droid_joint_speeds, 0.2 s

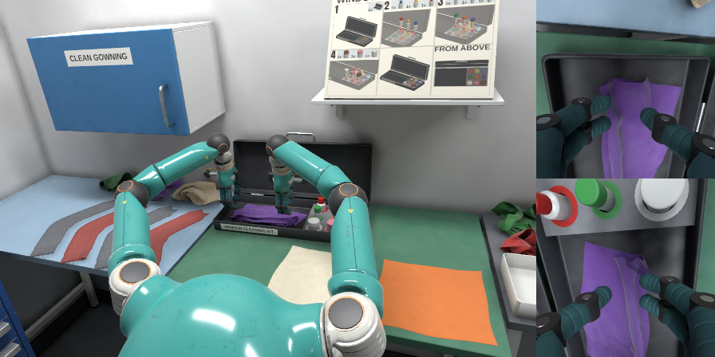R joints 140 26 -74 51 89 -95 -124, 648 53 81, 23 1 -97, -97 1 -23, 27, tips 0 -23 145, 12 22 147, -12 21 147. L joints 129 69 -70 80 -88 94 40, 650 245 80, 23 -1 -97, 97 -1 23, 28, tips 0 23 145, 12 -22 147, -12 -22 146. Torso joints 265. Base. Camera -415 -303 698, 85 33 -42, 33 -94 -8

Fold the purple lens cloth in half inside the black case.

[-0.01, -0.04, -0.01, -0.10, -0.05, 0.06, -0.06, 0.86, 0.000, 0.016, 0.000, 0.000, -0.016, 0.000, 0.000, -0.016, 0.000, -0.01, -0.02, -0.02, 0.02, -0.09, -0.06, 0.01, 0.85, 0.000, -0.023, 0.000, 0.000, 0.020, 0.000, 0.000, 0.023, 0.000, 0.000, 0.000, 0.000, 0.00]
